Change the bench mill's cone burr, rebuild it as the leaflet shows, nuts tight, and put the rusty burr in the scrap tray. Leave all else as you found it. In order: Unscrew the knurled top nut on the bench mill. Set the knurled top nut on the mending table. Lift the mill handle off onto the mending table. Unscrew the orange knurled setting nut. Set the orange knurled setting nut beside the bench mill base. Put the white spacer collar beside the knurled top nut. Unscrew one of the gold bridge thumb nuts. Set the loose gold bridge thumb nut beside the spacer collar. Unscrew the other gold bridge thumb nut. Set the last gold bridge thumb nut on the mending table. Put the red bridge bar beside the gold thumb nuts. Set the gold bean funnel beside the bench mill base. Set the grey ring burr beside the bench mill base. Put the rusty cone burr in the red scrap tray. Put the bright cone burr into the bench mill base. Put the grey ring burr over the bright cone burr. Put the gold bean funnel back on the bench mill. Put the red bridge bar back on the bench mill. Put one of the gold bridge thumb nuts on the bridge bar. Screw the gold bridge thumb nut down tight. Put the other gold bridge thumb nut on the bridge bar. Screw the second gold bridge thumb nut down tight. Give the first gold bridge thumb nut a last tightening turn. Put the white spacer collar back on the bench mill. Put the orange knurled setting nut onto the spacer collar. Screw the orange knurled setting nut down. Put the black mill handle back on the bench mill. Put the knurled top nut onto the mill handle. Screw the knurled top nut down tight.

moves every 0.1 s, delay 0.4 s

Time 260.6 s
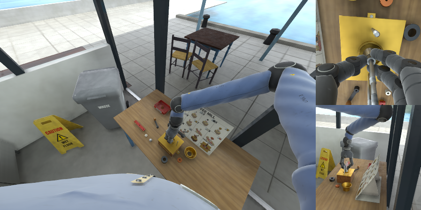C551 R525705339500600500429500430000t500488676i515513678m485508677e621570341

Rt500504498i500494498
Rt500499500i500499500m500499500
R499498499t500498500i500501500m500502500
R499497499t500498500i500503500m500504500
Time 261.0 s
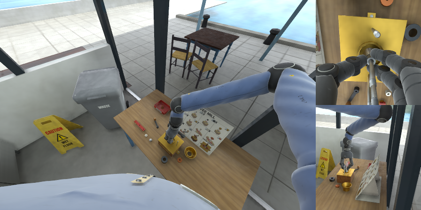C551 R525705339500600500429500430000t500488676i515513678m485508677e621571341

Rt500497500i500504500m500505500
Rt500493500i500508500m500512501
R499497499t500492500i500510500m500514501
Ri500507500m500512500
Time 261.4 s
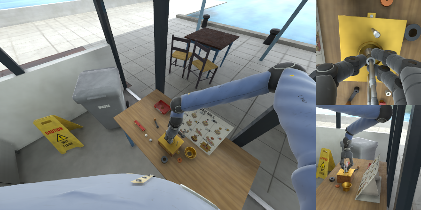C551 R525705339500600500429500430004t500485677i515514678m485508677e621571341

R498495500i500501500m500504500
R498491499
R499482499
R499473499e504479500
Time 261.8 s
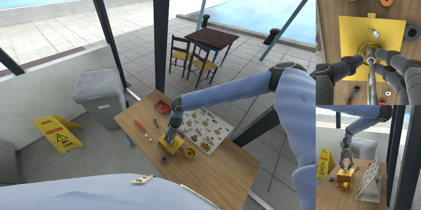C551 R525704339500600500429500430022t500478677i515523678m485521678e621570341

R499463500e505471500
R498456500e506468499
R499451499e507464498
R499449499
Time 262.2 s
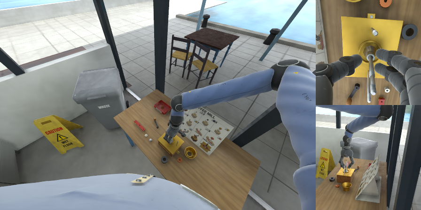C551 R525700338500600500429500430024t500476677i515523678m485523678e621568341

R499459499
R498471500
R498485500
hold
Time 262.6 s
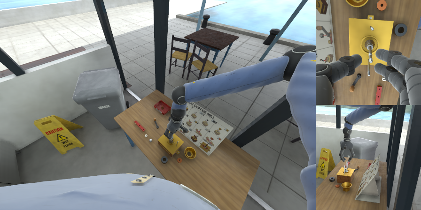C551 R525682339500600501429500430024t500476677i515523678m485523678e623555341

hold
hold
R498495497500503500500t500495500i500504500m500504500
R497492495500507500500t500487500i500512500m500512500
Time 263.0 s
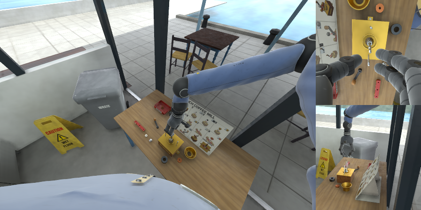C551 R525672339500600500429500430024t500476677i515523678m485523678e624546340

R495493489500516500500t500484500i500516500m500516500e498497500
R491499482499524500500
R487511472499530500500
R484524465499534500500
